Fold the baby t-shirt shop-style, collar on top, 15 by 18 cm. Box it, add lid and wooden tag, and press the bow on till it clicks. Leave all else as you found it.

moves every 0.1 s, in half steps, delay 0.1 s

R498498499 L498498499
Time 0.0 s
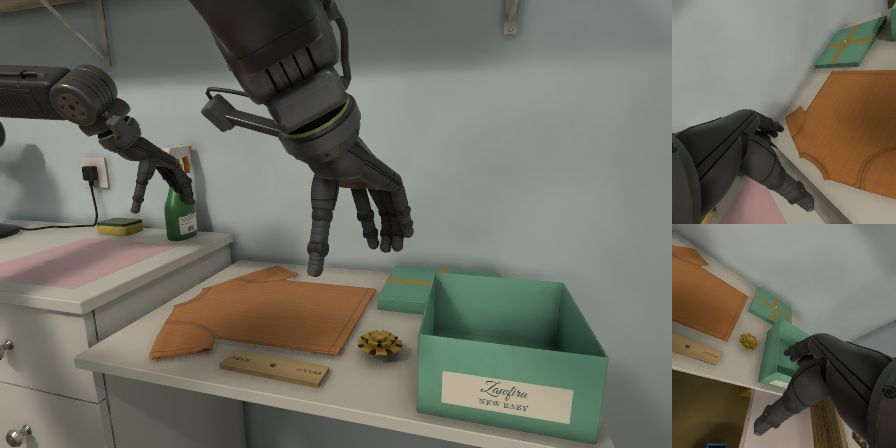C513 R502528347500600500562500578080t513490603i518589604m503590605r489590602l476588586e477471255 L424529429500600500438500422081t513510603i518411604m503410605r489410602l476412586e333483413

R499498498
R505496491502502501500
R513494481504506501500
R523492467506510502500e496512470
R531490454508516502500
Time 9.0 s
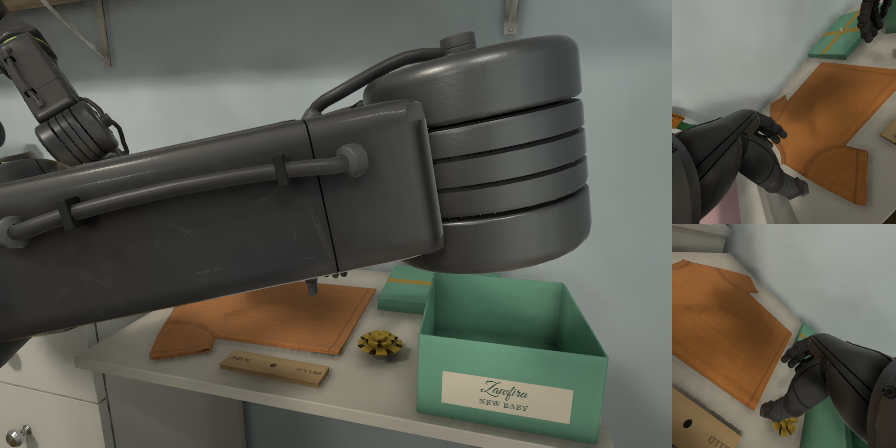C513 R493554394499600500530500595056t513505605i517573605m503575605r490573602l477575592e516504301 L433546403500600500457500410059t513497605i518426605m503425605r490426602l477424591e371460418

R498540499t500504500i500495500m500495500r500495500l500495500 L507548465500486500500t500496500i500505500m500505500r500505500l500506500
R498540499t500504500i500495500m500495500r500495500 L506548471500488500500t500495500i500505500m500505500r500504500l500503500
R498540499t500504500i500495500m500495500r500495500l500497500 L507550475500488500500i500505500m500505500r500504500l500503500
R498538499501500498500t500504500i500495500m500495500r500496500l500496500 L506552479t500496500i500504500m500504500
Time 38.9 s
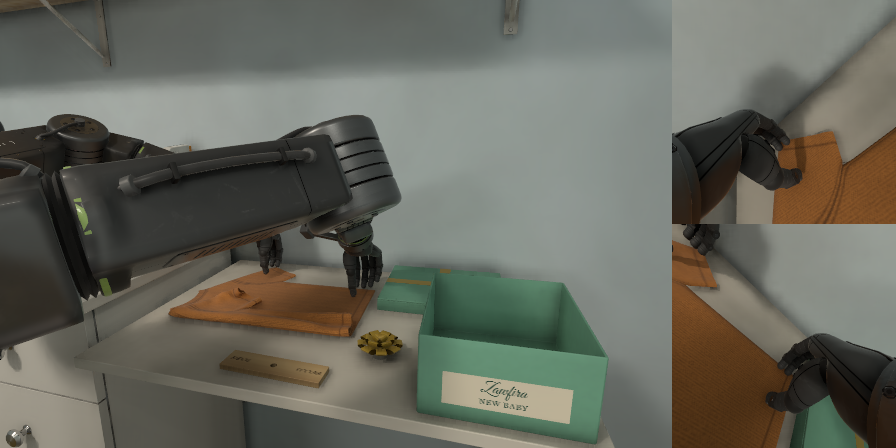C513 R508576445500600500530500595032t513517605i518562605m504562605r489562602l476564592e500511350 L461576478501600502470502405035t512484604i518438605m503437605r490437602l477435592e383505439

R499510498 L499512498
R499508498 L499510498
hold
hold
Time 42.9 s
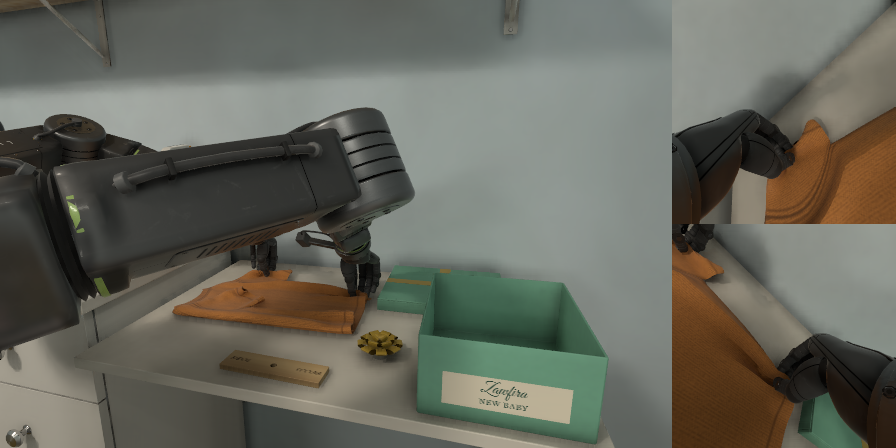C513 R507578440501600501530498595000t513536602i517549605m504548604r489544602l477546592e502509346 L459577473501600502470502405000t514464602i518451605m504452604r490456602l476455592e381504440

R497490495507500498500 L495472488i500508497e495478497
R497490495509500498500 L494470484504500499500
R498490493509500498500 L493470481504500499500
R498488493509500496500 L492470477505500497500
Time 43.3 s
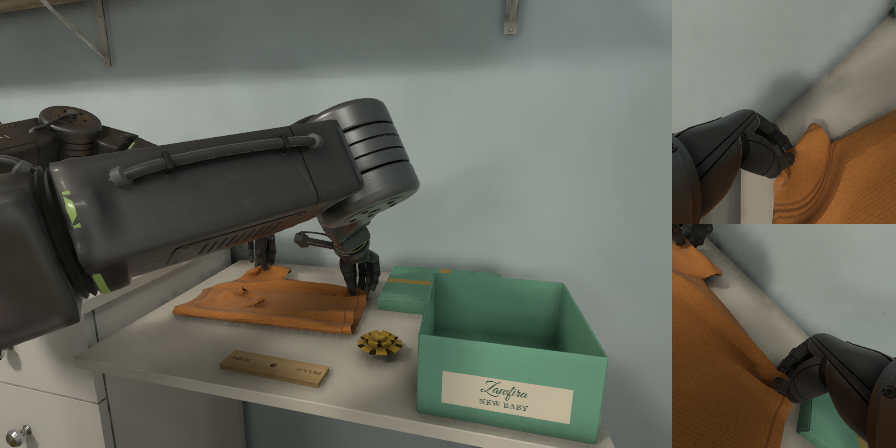C513 R507576440502600506530494595000t513536602i517549605m504548604r489544602l477546592e503507344 L458572471501600505470505405000t514463602i518452605m504452604r490457602l476455592e380500439

R498488493509500496500 L491468473505500497500
R496488493511500497500 L490468468505500497500
R496488491511500497500 L487470463506500500500
R496488491511500497500 L486472459506500500500
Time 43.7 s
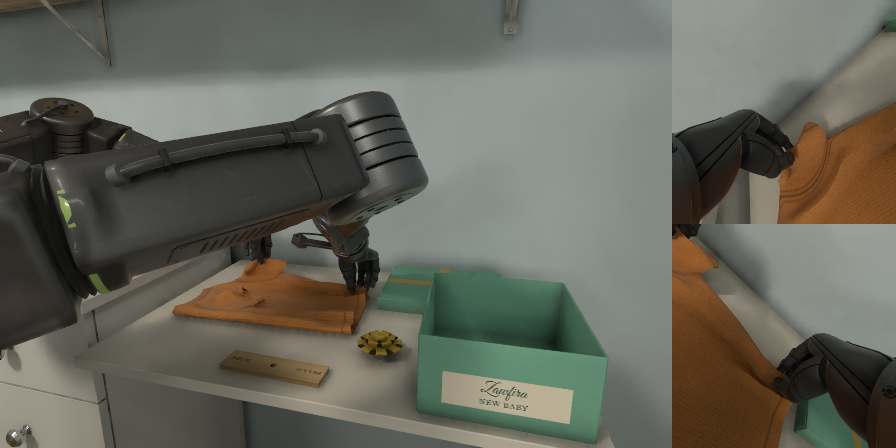C513 R506574439504599512530487595000t513536602i517549605m504548604r489544602l477546592e505506342 L457567466503600508470509405000t514463602i518452605m504452604r490457602l476455592e377497439

R496490491511500497500 L485474455506500500500
R494492490511500497500 L484476450505500497500e493476494
R495492488511500497500 L483480448505500497500
R495492488511500497500 L482484445506500500500
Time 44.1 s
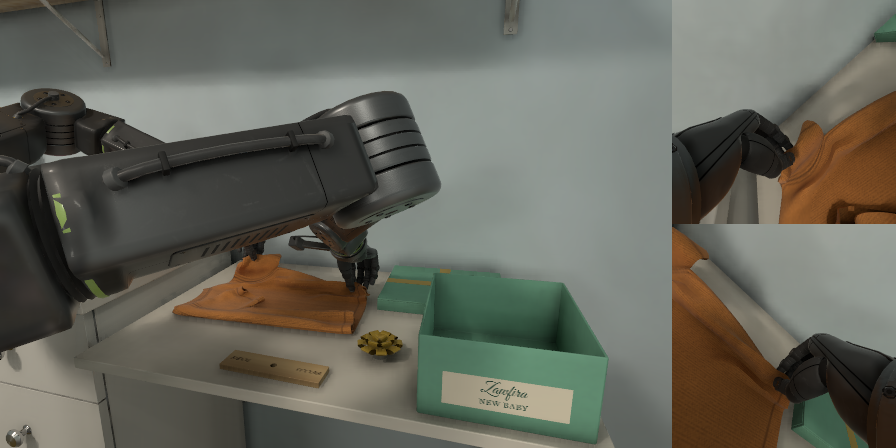C513 R506573438506598518529481594000t513536602i517549605m504548604r489544602l477546592e507506339 L455563460504599512470512405000t514463602i518452605m504452604r490457602l476455592e376494439

R497492489513500497500 L482490445506500500500
R497494489513500497500e511514482 L482492445506500500500
R497496489514500495500e511514482 L482498445507500498500e509482490
R495496488512500495500 L482502445e517474484
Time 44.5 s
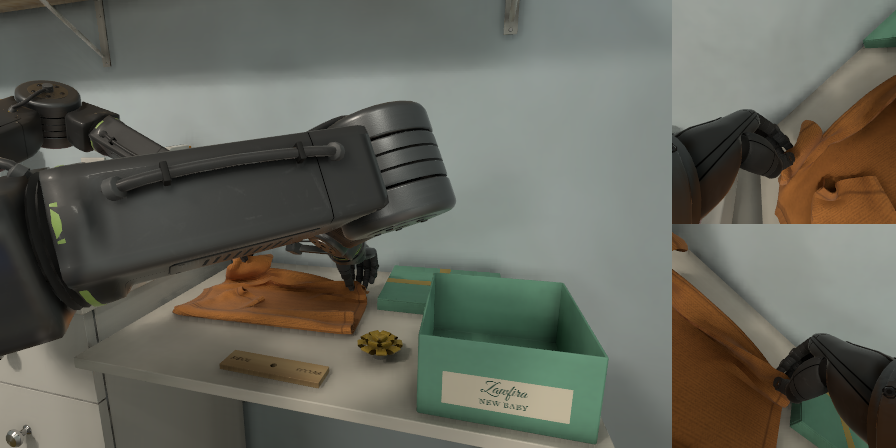C513 R506572437508596526529473592000t513536602i517549605m504548604r489544602l477546592e509509334 L452561450505599516470517406000t514463602i518452605m504452604r490457602l476455592e375490437

R495496488512500495500 L483506448505500497500e525466478
R496498491511500497500 L484510450504500499500e530466475
R496500491511500497500 L485512455506500500500e534466472
R496500491511500497500 L486514459506500500500e537468471
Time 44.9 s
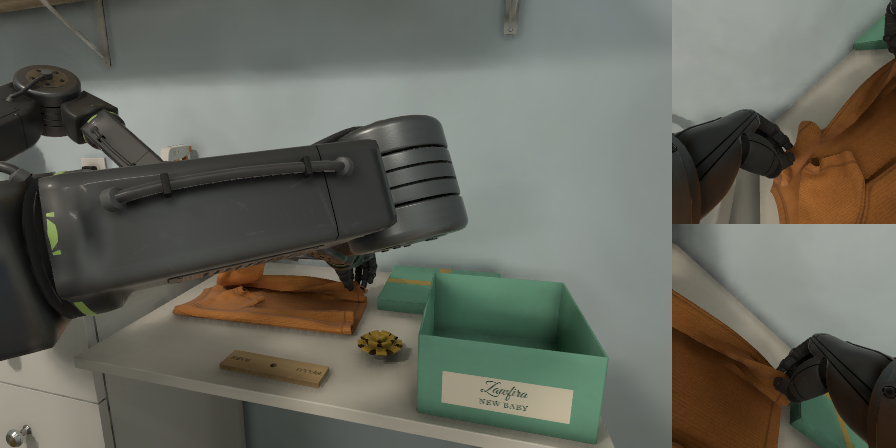C513 R505571435511594532528466590000t513536602i517549605m504548604r489544602l477546592e511512331 L449563441506598519470520407000t514463602i518451605m504452604r490457602l476455592e379484433

R496500493511500497500 L487518463506500500500e536478474
R498500493511500497500 L488518468504500499500e532490482
R498500493511500497500 L489520472504500499500e528500489
R497502495511500497500 L490520477504500499500e528502489
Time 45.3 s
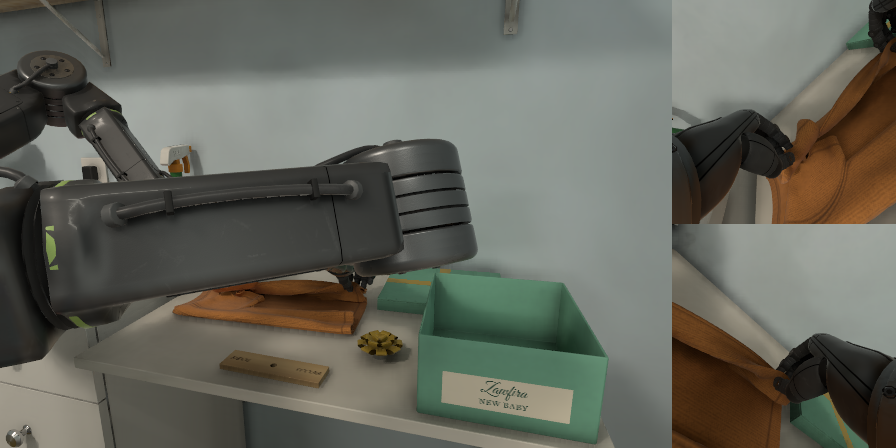C513 R505572435512592537528461588000t513536602i517549605m504548604r489544602l477546592e512515329 L448566436507597522470523407000t514463602i518451605m504452604r490457602l476455592e384481430

R497502495509500496500 L493520481504500499500e526504488
R497502495509500498500 L494518484504500499500e523506492
R497500497507500498500 L495518488e520510495
R497500497507500498500 L496516491502500499500
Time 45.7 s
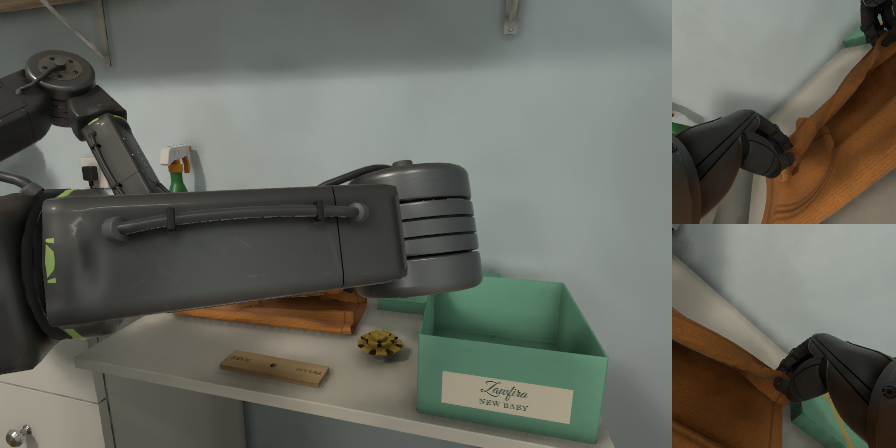C513 R505572434513590542527456585000t513536602i517549605m504548604r489544602l477546592e513519327 L447569433508597525470526408000t514463602i518451605m504452604r490457602l476455592e388481428

R499500498 L495512495502500499500
L497506497
hold
hold
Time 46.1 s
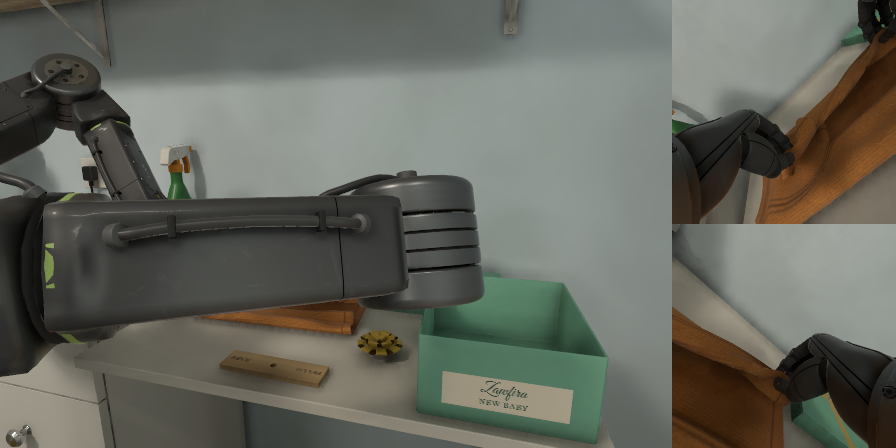C513 R505572434514588545527453584000t513536602i517549605m504548604r489544602l477546592e513521326 L446571432508596526471527408000t514463602i518451605m504452604r490457602l476455592e390483428

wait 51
R498498501502500499500 L499496502
R499498502 L501494504502500499500
R499498504502500499500 L500492506
R501498504504500499500 L502492509
R500498506504500499500 L501492513
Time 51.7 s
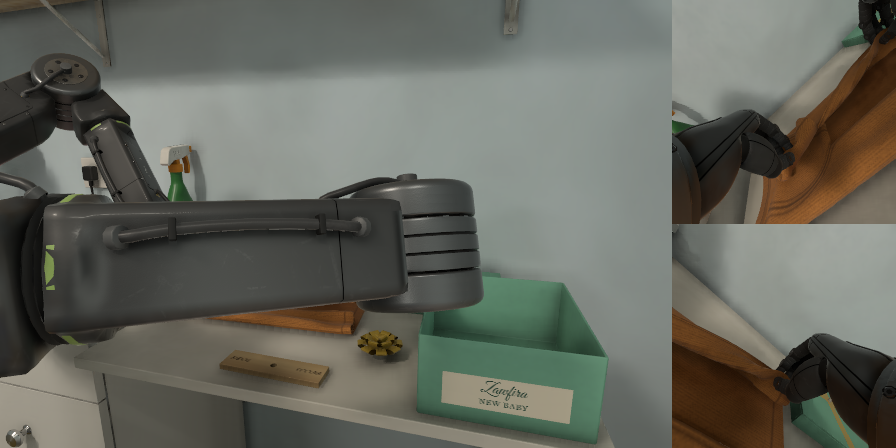C513 R505572434515588546526452584000t513536602i517549605m504548604r489544602l477546592e513521326 L447571433508596527471528409000t514463602i518451605m504452604r490457602l476455592e390483428

R500498506504500499500 L503494513502500499500
R500498506504500499500 L503498513
R500500506505500497500 L503500513502500499500
R501502504505500497500 L503504513502500499500
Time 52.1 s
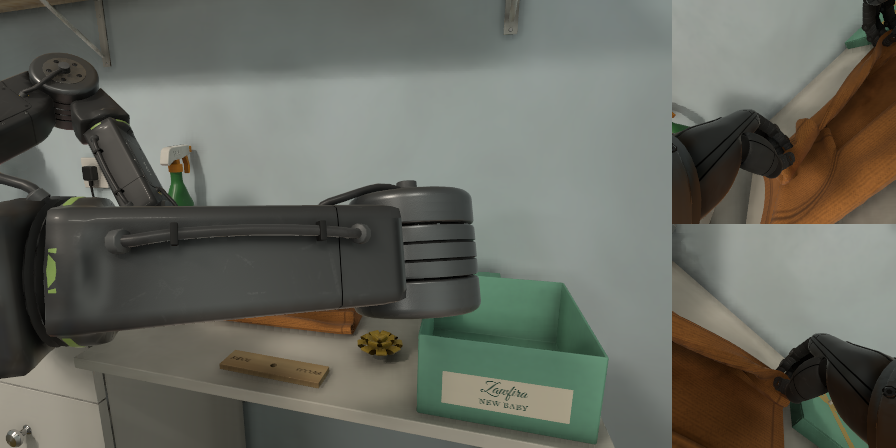C513 R505572436515586548526450582000t513536602i517549605m504548604r489544602l477546592e513523326 L447570436509596528471529409000t514463602i518451605m504452604r490457602l476455592e389483429

R499502504505500497500 L501506511
R499502504504500499500 L501508511502500499500
R499502502 L500506508
R499500502 L501504504
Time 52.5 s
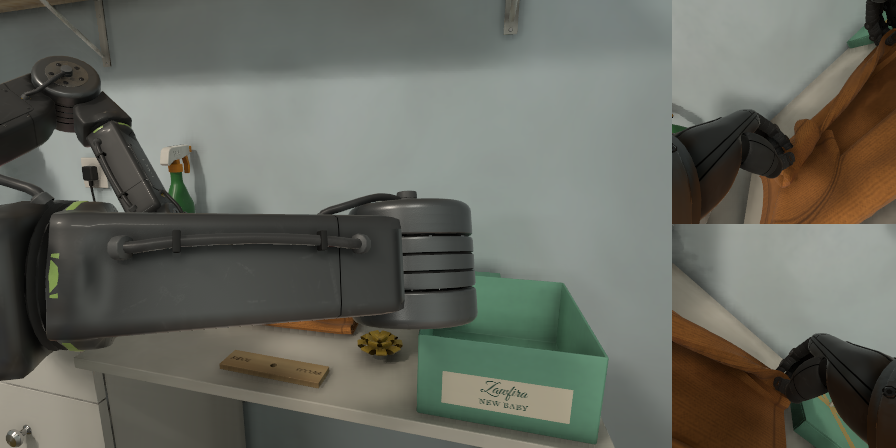C513 R506573437516585550526447581000t513536602i517549605m504548604r489544602l477546592e513525326 L448571438509595529471530409000t514463602i518451605m504452604r490457602l476455592e389484429

hold
hold
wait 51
R499498498502500499500
R497498495505500497500m500498500 L498500499
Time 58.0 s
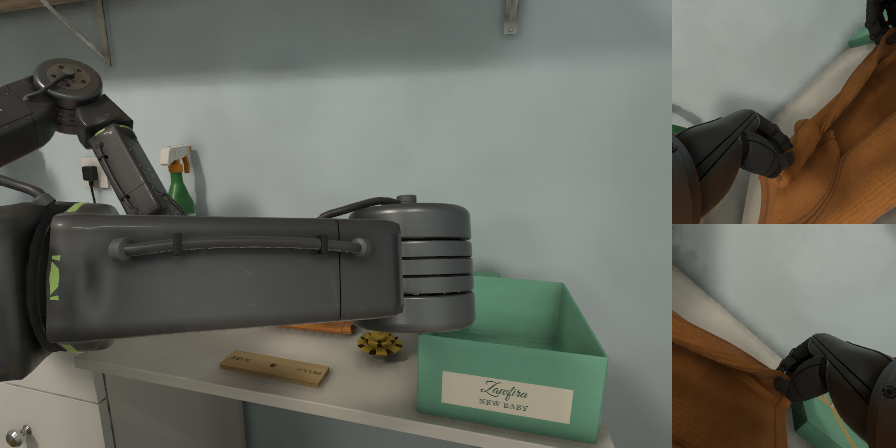C513 R506573437516585550526447581000t513536602i517549605m504548604r489544602l477546592e513525326 L448572438510595529471531409000t514463602i518451605m504452604r490457602l476455592e389484429

R496498493507500498500t500503499i500494498m500499500r500502500l500501500 L498500499502500501500
R496498491507500498500t500495502i500500499m500502501r500506500l500506500 L498500501
R496496491507500498500t499489502i500504500m500505500r500508500l500508500
R496498491t499490502i500504500l500506500 L499500502
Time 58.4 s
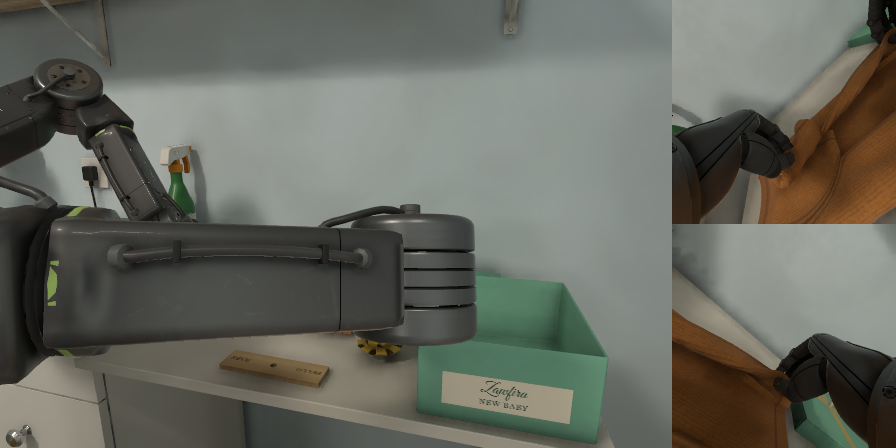C513 R506572436517583553525444579002t513534603i517549604m504549605r489548602l476549592e513528324 L448572438509595530471531410000t514463602i518451605m504452604r490457602l476455592e390484429

R496498491t499490501i500507501m500506500r500507500l500507500
R496496491t500496501i500503501m500503501r500504500l500504500 L499502502
R495496488t500494500i500505500m500505500r500506500l500506500
R493496488t500497500i500502500m500502500r500503500l500503500 L498502501502500499500
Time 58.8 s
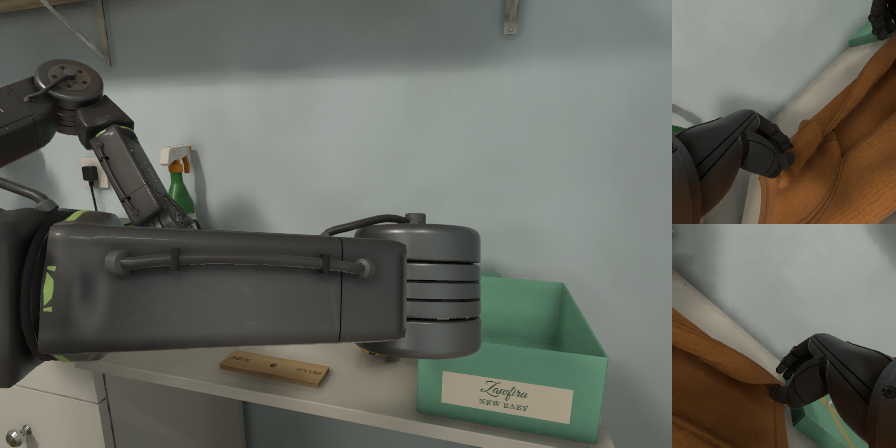C513 R505572435518582554525443578019t512524605i517555606m504555605r489555602l476557592e513528323 L448572439509595530471531410000t514463602i518451605m504452604r490457602l476455592e390485429

R493496488t500495500i500504500m500505500r500505500l500505500
R495496488t500498500i500502500m500502500r500502500l501502500
R495496486t500496500i500504500m500504500r500504500l501504500 L500500500
R495496486498500501500t500498500i500502500m500502500r500502500l500502500
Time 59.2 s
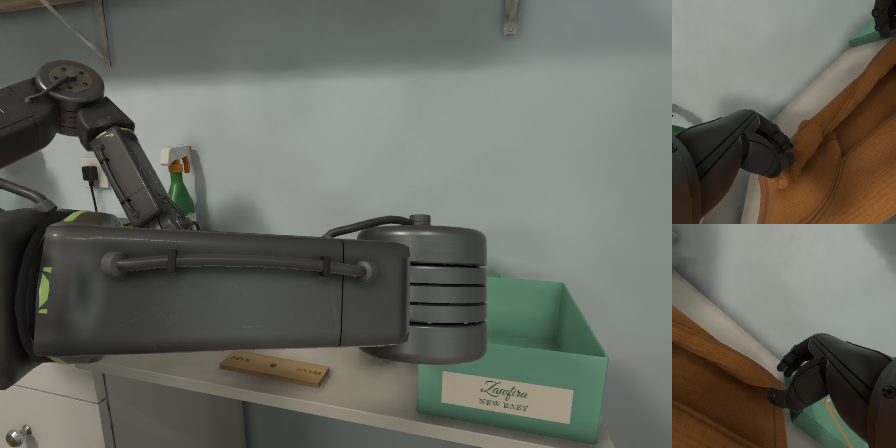C513 R504572433518582555525443578027t512520604i517559605m503559605r489560602l477561592e514528321 L448572439510595531471532410000t514463602i518451605m504452604r490457602l476455592e390485429

R493496486t501496500i500504500m500504500r500504500l500504500 L500500500
R493496488
R494498490 L498500501
hold
